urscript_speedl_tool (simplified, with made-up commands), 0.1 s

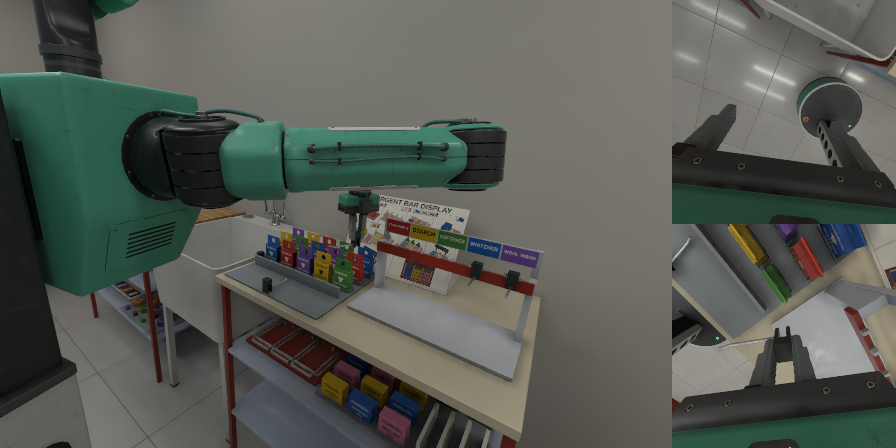R 75 272 838, 0 100 1, 88 0 47, 18. L -752 105 1043, 0 100 0, 92 0 -38, 110. Base. Camera 481, 2 28 96, 100 -6 0

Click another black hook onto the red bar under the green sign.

right: speedl(in_tool([-0.192, 0.127, -0.054, 0.01, -0.03, -0.83]), a=5)
right: rq_move(255)
left: speedl(in_tool([0.000, 0.000, 0.000, 0.00, 0.00, 0.00]), a=5)
left: rq_move(0)
set_base([0.000, 0.000, 0.00])
